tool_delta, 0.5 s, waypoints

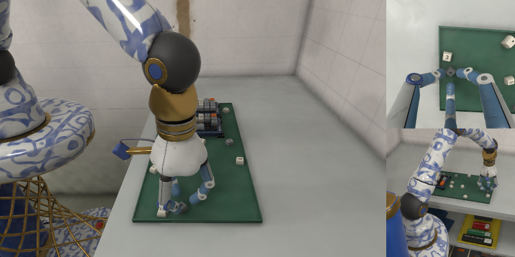R -32 334 282, -1 100 -1, 47 1 88, 26, tips 0 -21 147, 18 11 147, -18 10 146. Base. Camera 372, -2 54 84, 100 3 0

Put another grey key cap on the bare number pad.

R500500514500500500499t500500500i500500500m500500500
